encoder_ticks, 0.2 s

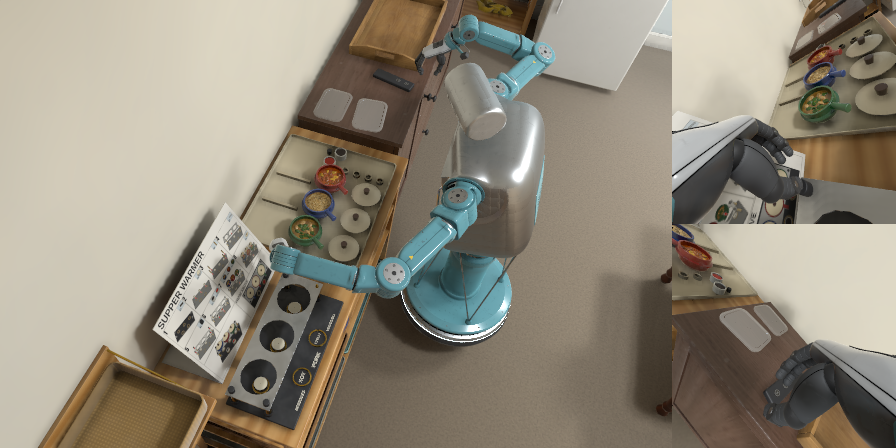R joints 117 119 -80 135 96 -71 7, 355 -438 178, 0 0 -100, 99 16 0, 37, tips 15 21 124, 24 73 125, 7 73 125. L joints 89 71 -61 65 111 -80 -58, 560 494 125, -1 0 -100, -64 77 1, 30, tips 15 -24 124, 24 -69 125, 7 -69 125. Torso joints 165. Base. Camera 165 1256 1579, 17 -54 -82, -94 -33 3
3379,3405,1138,3579,3138,1236,2128,37,15,21,124,24,73,125,7,73,125,3061,2855,1351,2788,3307,1140,1388,30,15,-24,124,24,-69,125,7,-69,125,165,0,0,2048

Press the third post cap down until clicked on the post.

3378,3402,1138,3579,3136,1236,2131,37,15,20,124,24,73,125,7,73,125,3046,2853,1350,2784,3311,1152,1377,30,15,-24,124,24,-69,125,7,-69,125,165,0,0,2048
